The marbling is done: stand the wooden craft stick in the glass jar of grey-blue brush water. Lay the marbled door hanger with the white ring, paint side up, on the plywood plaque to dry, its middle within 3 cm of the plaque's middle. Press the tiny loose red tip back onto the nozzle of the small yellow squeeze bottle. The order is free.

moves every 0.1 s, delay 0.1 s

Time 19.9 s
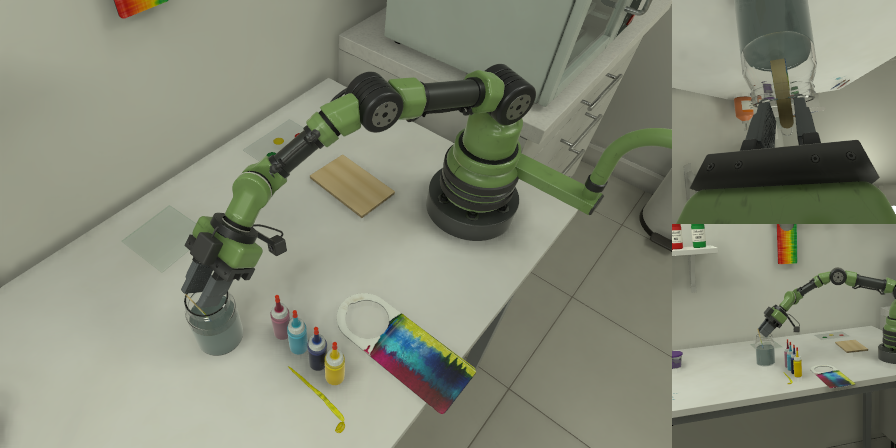C550 R448665347453571447575500434026

hold
hold
hold
hold
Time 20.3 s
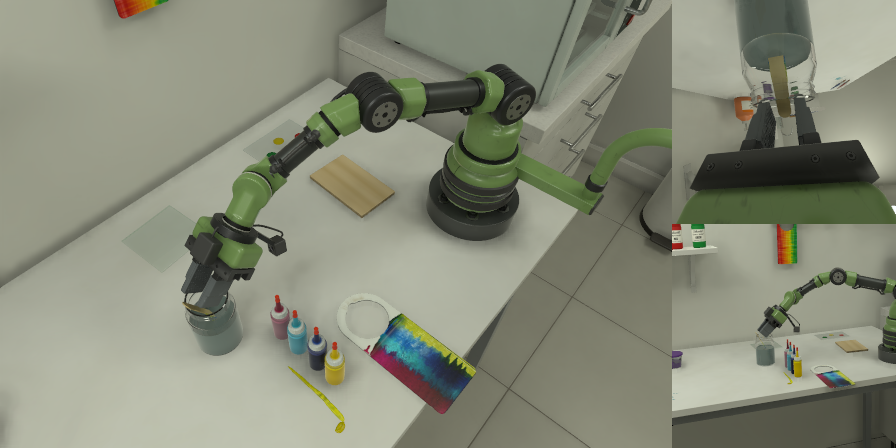C550 R448665347453571447575500434026

R501490501
R503479503
R507466505503497502500
R512461507506494505500
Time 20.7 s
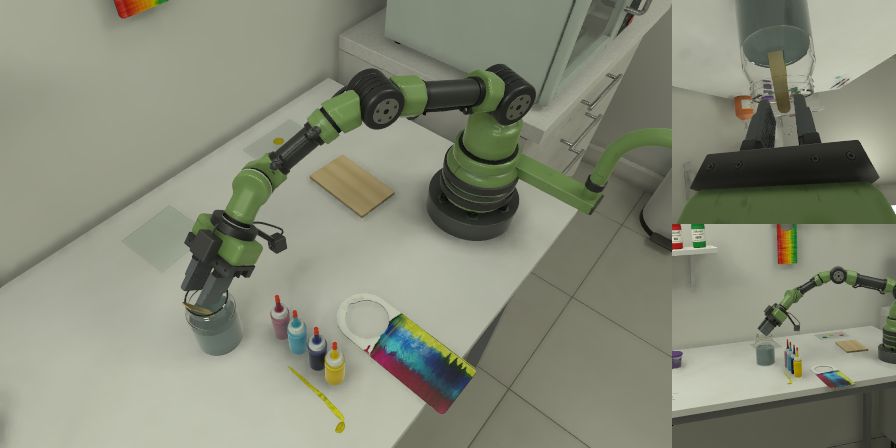C550 R448661348453571447575500434026

R516469506511487509500
R518482505515482512500
R519495503518479514500
R519501502519478515503
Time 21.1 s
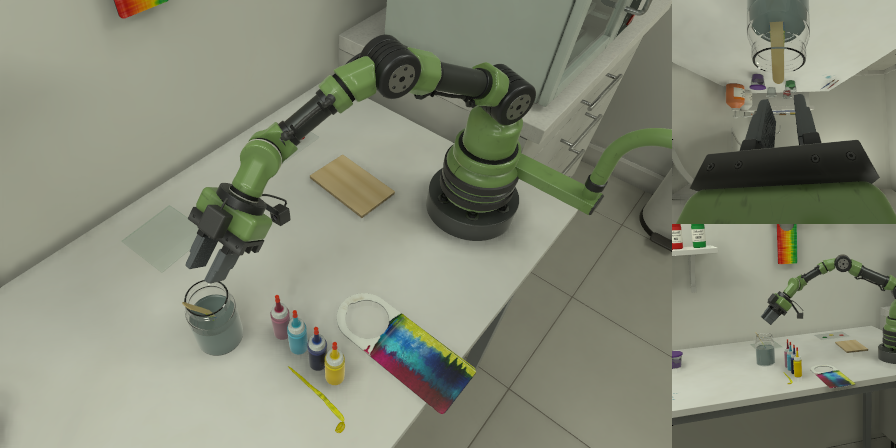C550 R454651350453573450583517447026

R519505502519478515500
R519507503519477515500
R519508503519477514500
R520510503519477514500
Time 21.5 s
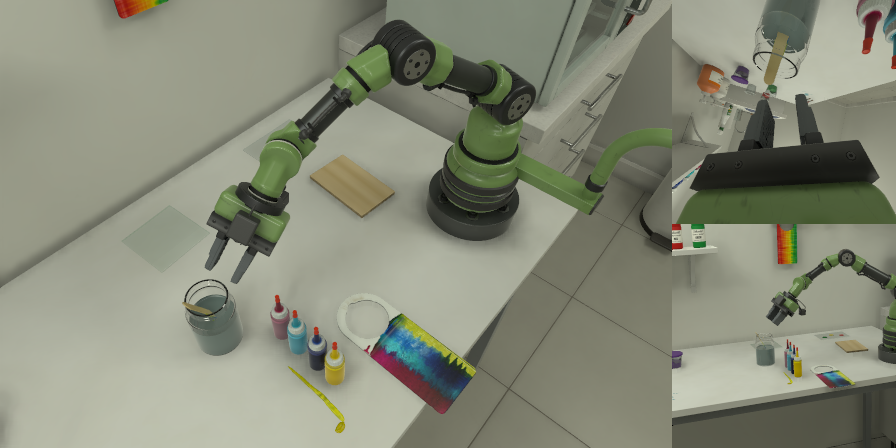C550 R460653351453575454588542478029

R520510504519477513500
R520512505519477513500
R520512506520477513500
R520513507520477513500
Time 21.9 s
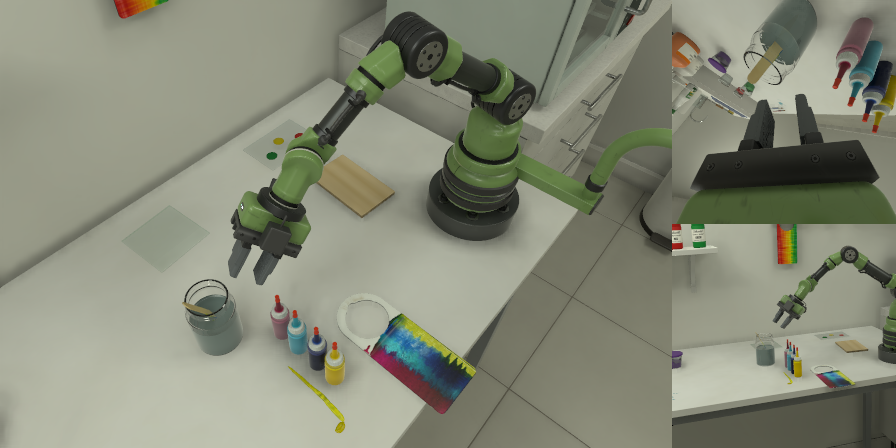C550 R467656352453578459581557514029

R521513507519476512500
R521513507519476511503
R521514507518477511500
R521514507517478510500
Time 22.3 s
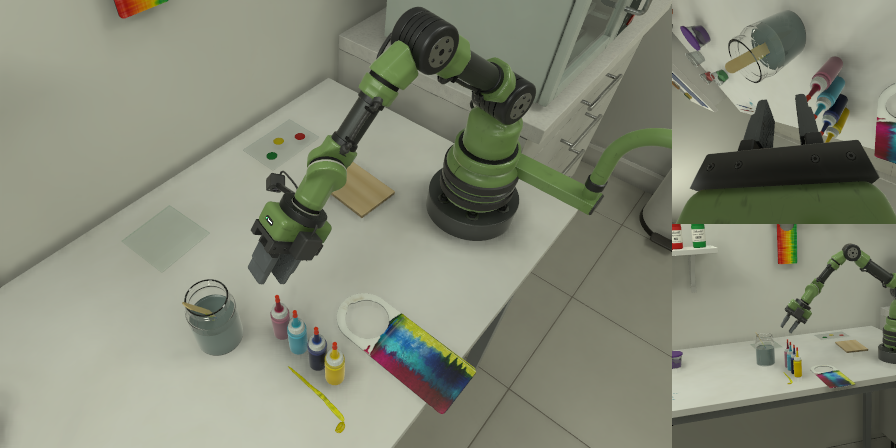C550 R474661354452580464563560549032

R521515507517478510500
R521516508518477510500
R522519508519476511500
R523521508520475510500
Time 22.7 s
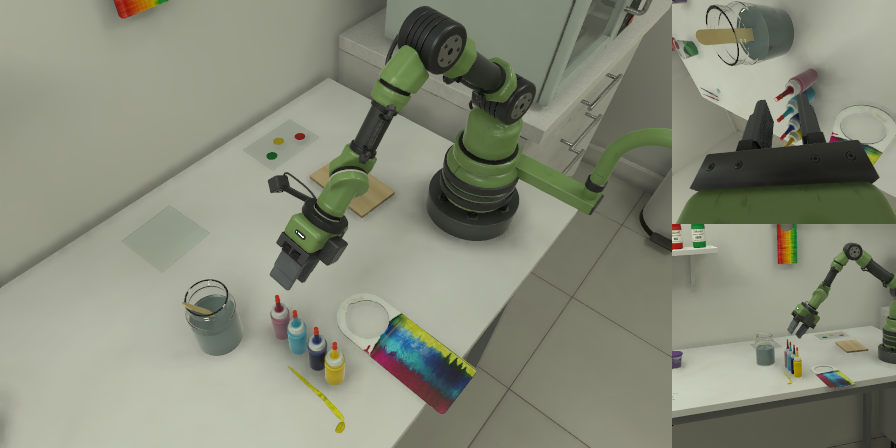C550 R482666357451581467539554575032

R523523508520475510500
R523524509519475510500
R524524509518475510500
R525524509518475510500
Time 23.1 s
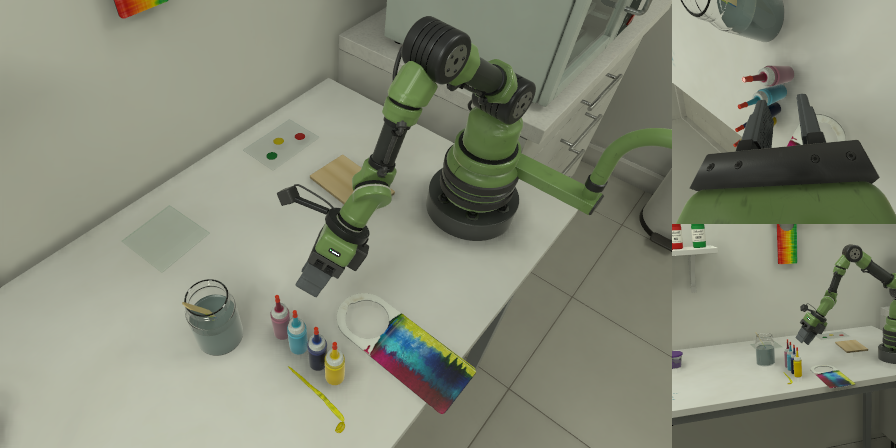C550 R490674359450582472507536593032

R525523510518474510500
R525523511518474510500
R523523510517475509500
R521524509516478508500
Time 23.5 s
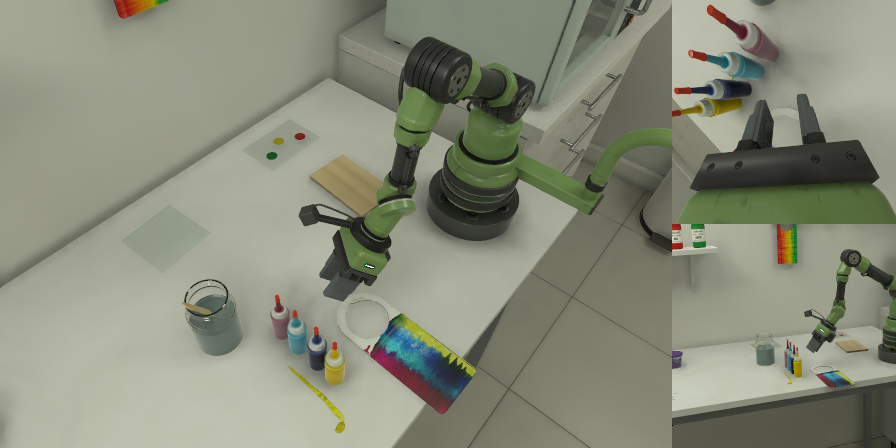C550 R498682363449582474474514596032

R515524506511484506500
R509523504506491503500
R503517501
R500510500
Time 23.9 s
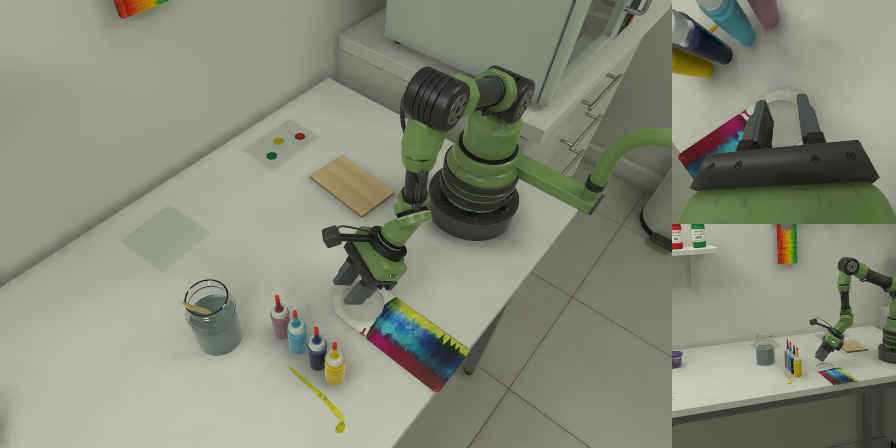C550 R503690365448582475457500590032

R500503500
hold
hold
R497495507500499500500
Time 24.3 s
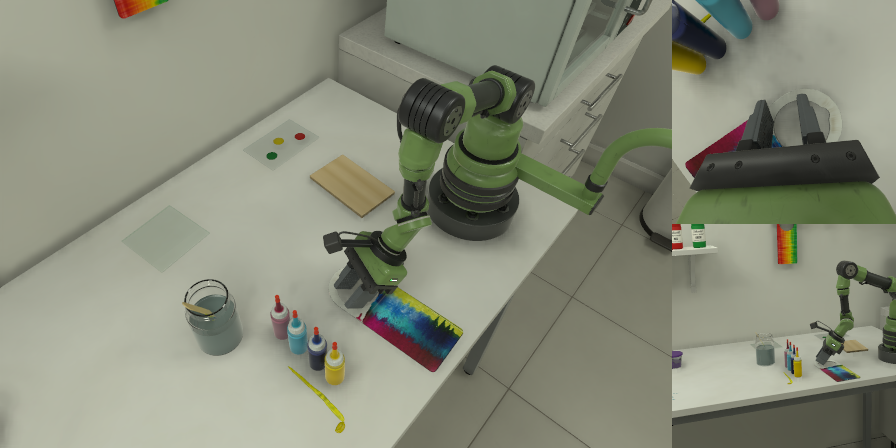C550 R503692365448582475457500590032

R494492516
R490492529500497500500
R489497536500496500500
R491504534500496500500
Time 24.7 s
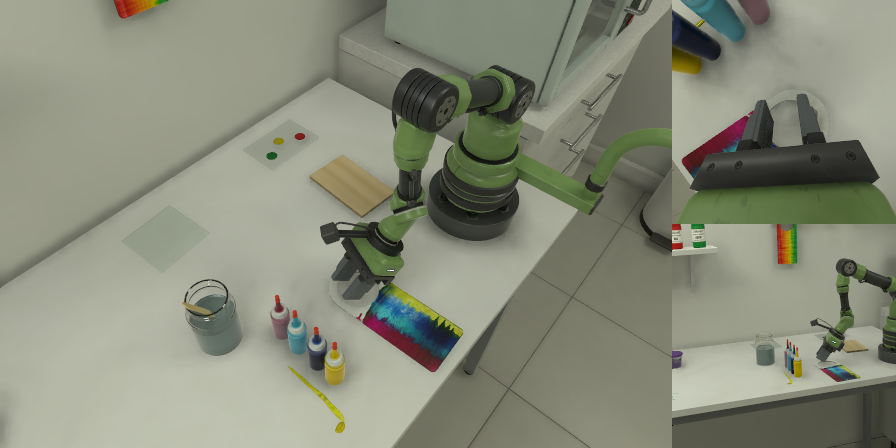C550 R501690371449582474455500589032

R494508526
R497507515
R498504507
hold
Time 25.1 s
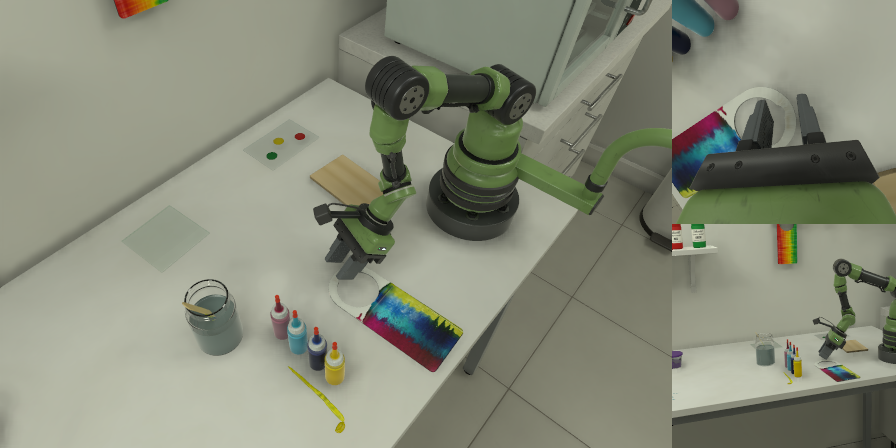C550 R499692380450582472452500588032

hold
hold
R500504499500499500497
R500508499
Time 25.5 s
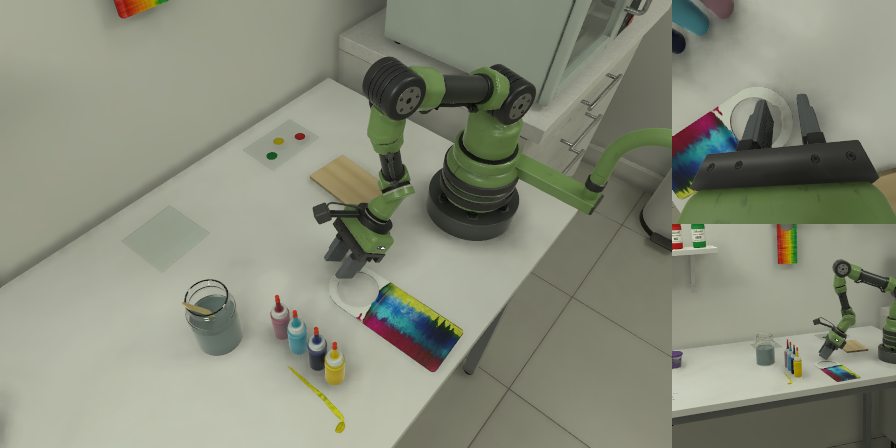C550 R499692380450582473452500588032

R500509500500500500497
R500507500
R500504500
hold
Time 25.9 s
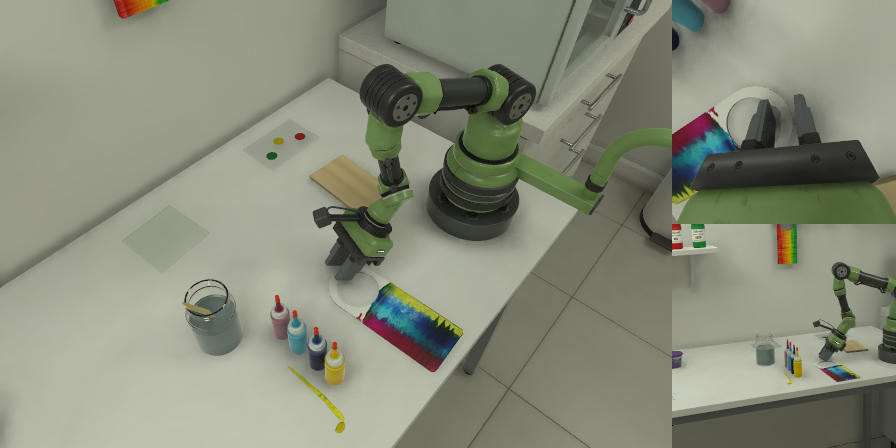C550 R499695380450582472452500588026

hold
R500501500500500500497
hold
R500501500500500500497
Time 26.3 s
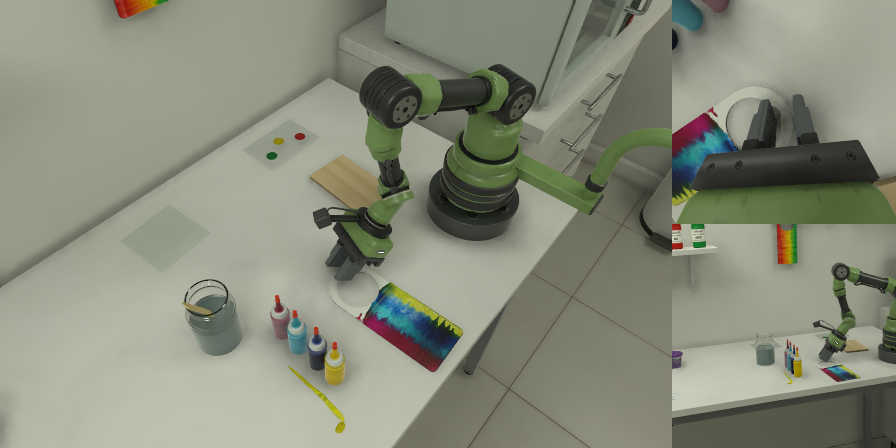C550 R499695380449582472452500588024

hold
R500501500500500500497
hold
R500501500500500500497
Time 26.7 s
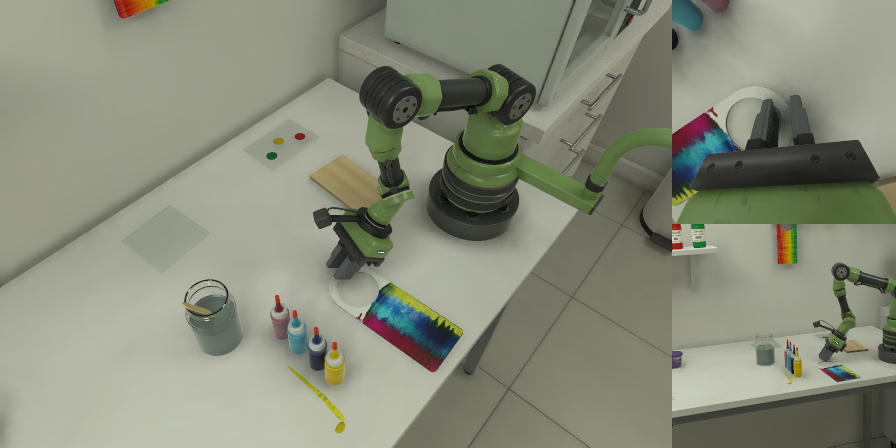C550 R499695380449582472452500588018

hold
R500501500500500500497
hold
hold
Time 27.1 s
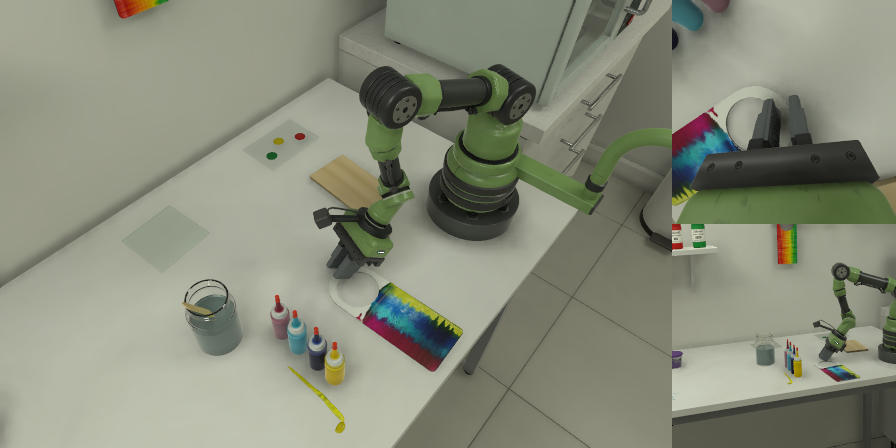C550 R499695380449582472452500588015

hold
R499492500500499499500
R497483500500498499500
R491479501500494499500
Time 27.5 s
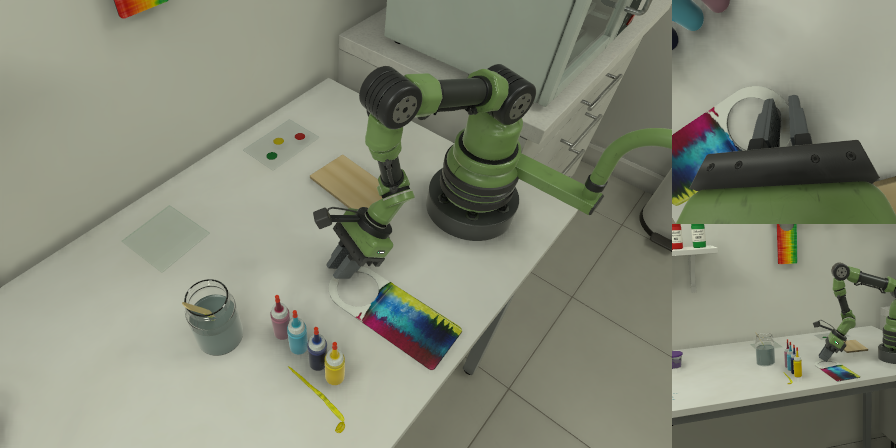C550 R499693380450582472451500587015

R485482504499489500500
R480486506499485500500
R478489508499483500500
R479492510500483500500
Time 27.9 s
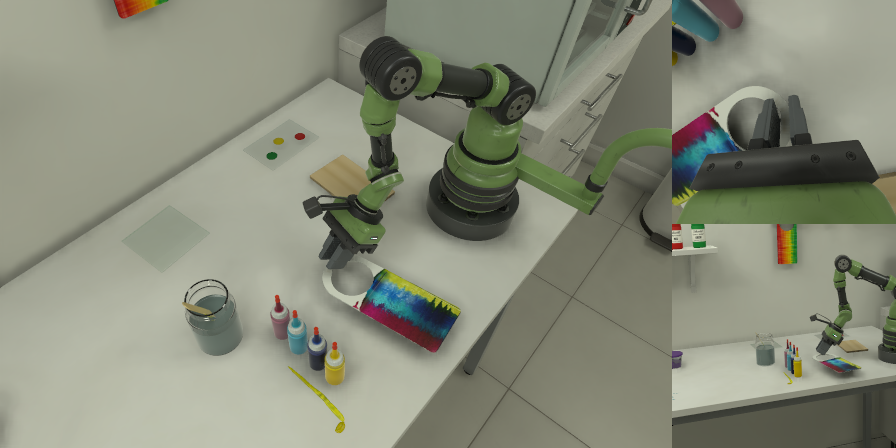C550 R494687381455582465440501580015

R480494511500483500500
R482495512500484501500
R484496513500485501500
R487497514500485501500
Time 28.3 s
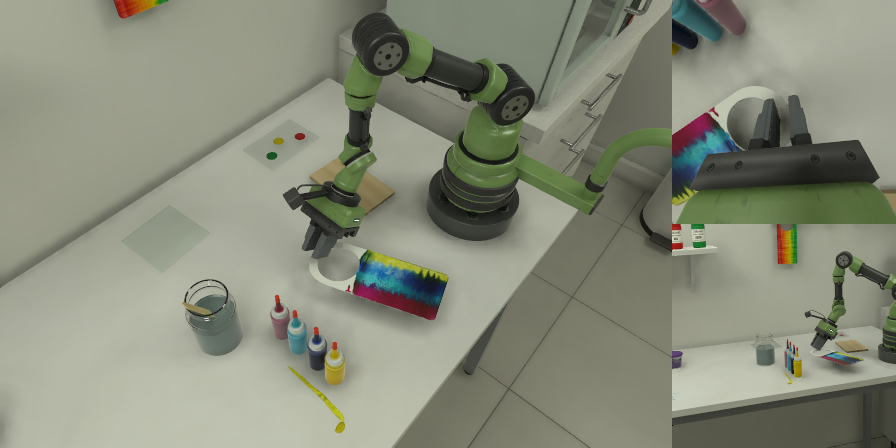C550 R487685385462582456426501567015

R488497514501485501500
R490498514501486500500
R490498515501486500500
R491498516500486500500
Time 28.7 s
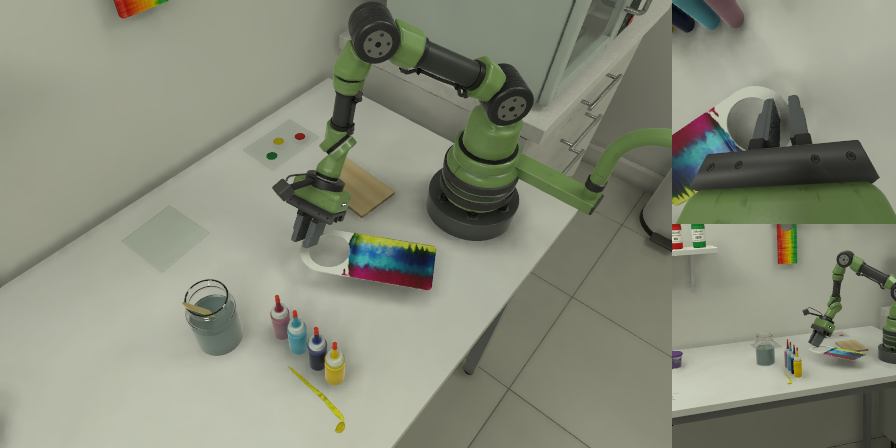C550 R483684390470582451415500553015

R492498517500485501500
R492498519500484501500
R492498520500483500500
R493498524500481500500
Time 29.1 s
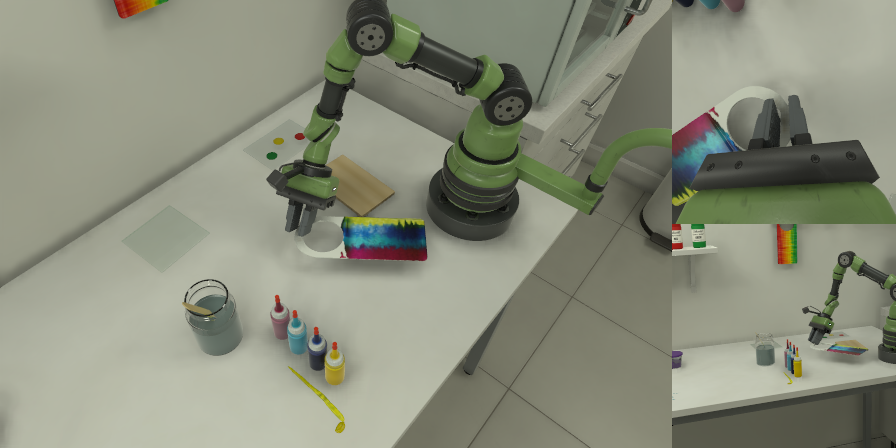C550 R480683396478581446407499537015

R494498526500480500500
R496498529501478500500
R498499530501477500500
R502501532501477499500
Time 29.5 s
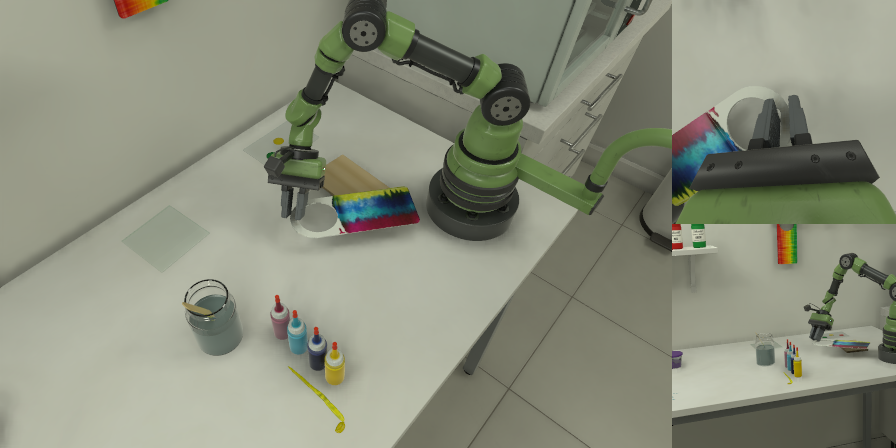C550 R478683405492581442401499513015

R506503533501478499500
R511506533501479500500
R513509530501480500500
R511515521500486500500
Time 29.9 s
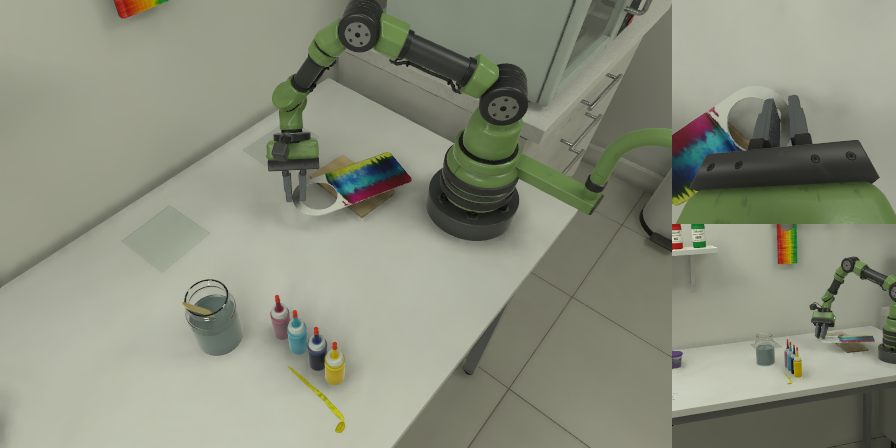C550 R480684417508582443401500486015

R506521512500492500500
R502522504
R500518501
R500510500
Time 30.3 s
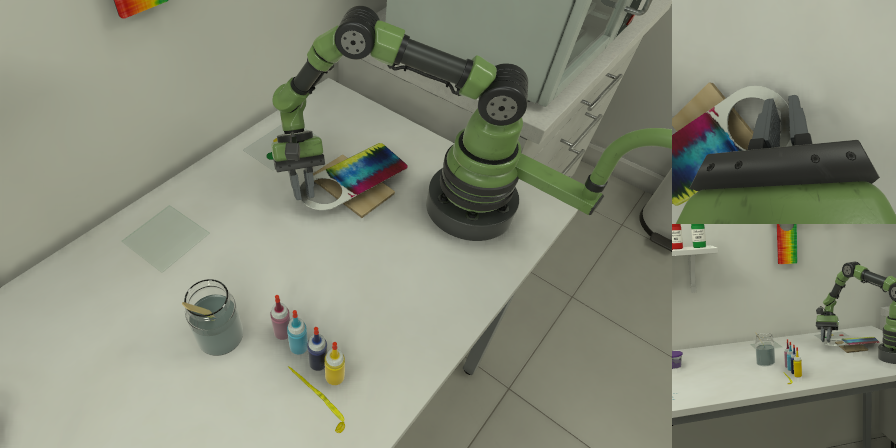C550 R482690421514582444403500476015

hold
R500501500
hold
hold
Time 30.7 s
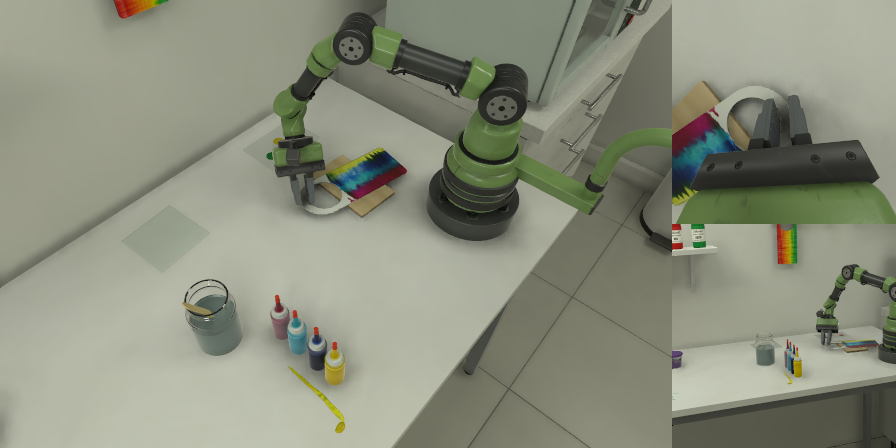C550 R482692421513582444403500476015

R500500500500500500510
hold
hold
hold
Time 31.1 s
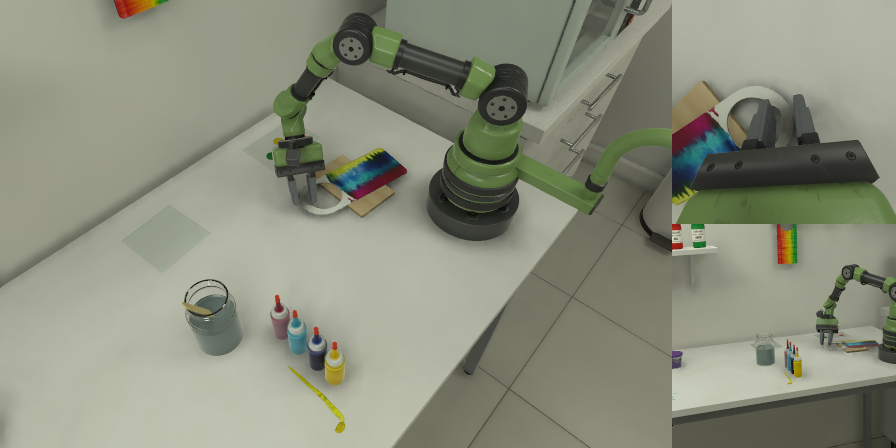C550 R482692421513582444403500476025

R500499500
R500492500
R501484500500500500513
R506471500
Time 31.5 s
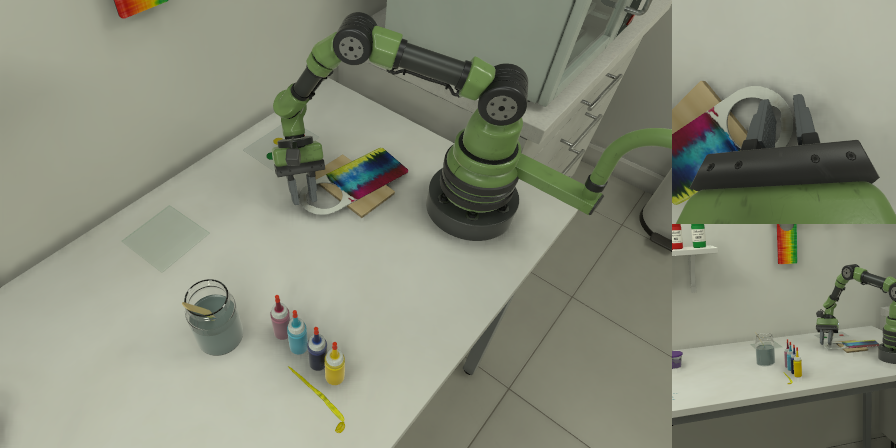C550 R482691421513582444403500476025

R511462500500500500520
R517458500
R520461500500500499507
R519470499
